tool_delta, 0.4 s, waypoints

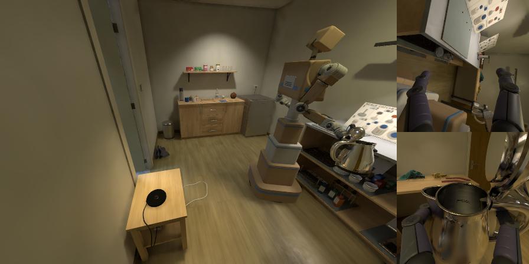R 924 423 633, -16 14 -98, -99 0 17, 107, tips 0 -61 147, 0 63 147. L 1193 476 1470, 60 37 -71, 24 -93 -28, 126, tips 0 75 146, 0 -74 147. Base. Camera 615, 0 44 90, 100 0 0

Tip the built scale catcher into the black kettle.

R501499500500500500485t500534500i500455501 L500500501t500500500 B419486399
